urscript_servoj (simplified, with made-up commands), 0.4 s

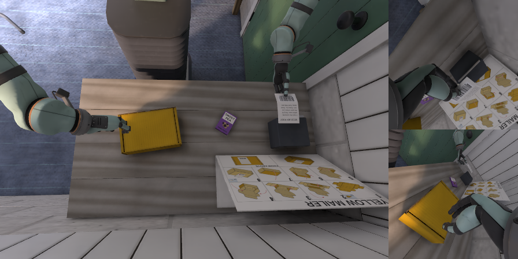R joints 122 39 -136 81 -1 44 68, 549 -69 914, 7 1 -100, -8 100 0, 22, tips 13 22 105, 18 56 105, 4 57 105. L joints -40 97 -1 118 -42 -34 -30, 411 501 881, 98 2 17, -17 0 98, 0, tips 12 -33 104, 14 -41 105, 5 -41 105. Torso joints 213. Base. Camera 671 124 1500, -20 7 -98, 1 100 7
right: servoj([2.1258, 0.6885, -2.3759, 1.4174, -0.0223, 0.7636, 1.1799])
right: rq_move(186)
right: set_thumb([0.013, 0.022, 0.105])
right: set_index([0.018, 0.056, 0.105])
right: set_middle([0.004, 0.057, 0.105])
left: servoj([-0.6949, 1.6955, -0.0193, 2.0655, -0.7262, -0.6019, -0.5298])
left: rq_move(255)
left: set_thumb([0.012, -0.033, 0.104])
left: set_index([0.014, -0.041, 0.105])
left: set_middle([0.005, -0.041, 0.105])
set_torso([0.213])
set_base([0.000, 0.000, 0.0000])

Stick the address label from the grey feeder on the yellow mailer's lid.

right: servoj([2.1272, 0.6888, -2.3759, 1.4197, -0.0218, 0.7616, 1.1807])
right: rq_move(185)
right: set_thumb([0.013, 0.023, 0.105])
right: set_index([0.018, 0.056, 0.106])
left: servoj([-0.1727, 1.6096, -0.4143, 2.2532, -0.2209, -0.8053, -0.9822])
left: rq_move(254)
left: set_thumb([0.017, -0.051, 0.097])
left: set_index([0.017, -0.030, 0.100])
left: set_middle([0.004, -0.036, 0.102])
set_base([0.000, 0.000, 0.0004])
